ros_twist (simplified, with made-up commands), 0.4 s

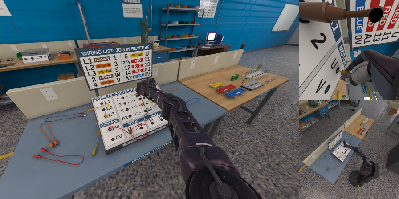R 621 -587 208, -10 -74 -66, 77 -48 42, 2, tips 15 28 105, 13 48 106, 5 37 53, -9 36 47, -18 35 43. Base. Head -43 35. Camera 115 -63 608, 60 -56 -58, -69 -73 0

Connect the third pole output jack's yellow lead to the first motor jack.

twist: {linear: {x: 0.007, y: -0.002, z: -0.011}, angular: {x: 0.00, y: 0.00, z: 0.00}}
gripper: {position: 0.000}
thumb: {thumb_x: 0.002, thumb_y: 0.017, thumb_z: -0.010}
index: {index_x: 0.003, index_y: -0.016, index_z: -0.010}
middle: {middle_x: 0.000, middle_y: 0.000, middle_z: 0.000}
ring: {ring_x: 0.000, ring_y: 0.000, ring_z: 0.000}
little: {little_x: 0.000, little_y: 0.000, little_z: 0.000}
cmd_vel: {linear: {x: 0.000, y: 0.000}, angular: {z: 0.000}}
head: {pan: 0.00, tilt: 0.00}
